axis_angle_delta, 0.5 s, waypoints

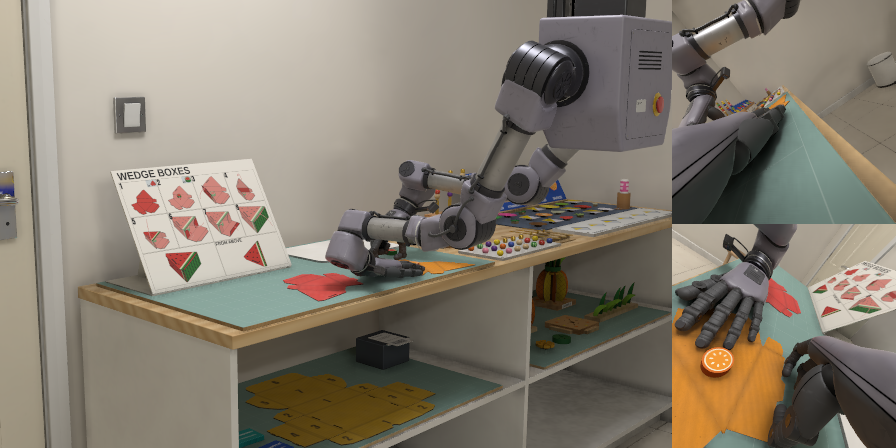R 597 -76 808, 0 0 -100, 37 93 0, 22, tips 14 21 108, 23 72 109, 5 44 74, -11 40 66, -27 37 60. L 478 49 756, -5 -38 -92, 4 92 -38, 32, tips 56 -104 74, 31 -146 93, 5 -155 99, -20 -147 95, -45 -123 83. Base. Camera -736 1781 1297, 62 -77 -17, -78 -63 0

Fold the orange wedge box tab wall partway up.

right position: -0.2 0.0 -0.1; rotation: -0.01 1.00 -0.05 0.2; gripper: 1.4; thumb: 0.2 0.5 0.0; index: -0.1 -0.7 -0.1; middle: 0.0 0.0 -0.1; ring: 0.0 0.0 -0.1; little: 0.0 0.0 -0.1
left position: -0.2 0.1 -0.5; rotation: 0.89 0.41 0.20 2.2; gripper: 1.6; thumb: 0.0 0.0 0.0; index: 0.0 0.3 0.4; middle: 0.0 0.8 1.0; ring: 0.1 0.7 0.9; little: 0.0 0.1 0.3
base: 0.0 0.0 0.0
